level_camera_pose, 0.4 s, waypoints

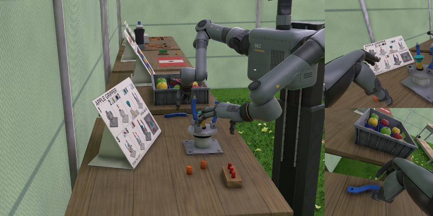R 76 606 1998, -25 97 -3, 25 9 96, 24, tips 17 19 123, 26 74 125, 6 44 74, -13 41 66. L 188 470 1328, -28 79 55, 87 45 -20, 96, tips 17 13 122, 29 -106 123, 6 -107 125, -18 -107 121. Base. Camera 1510, -1 29 96, 100 2 0
R519652749475597497525509596024t500500500i500500500m500500500r500500500 L547617582472579555587545480096t500500500i500500500m500500500r500500500 B500500500

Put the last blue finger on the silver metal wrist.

R519653750475597497525510596015t500505500i499496500
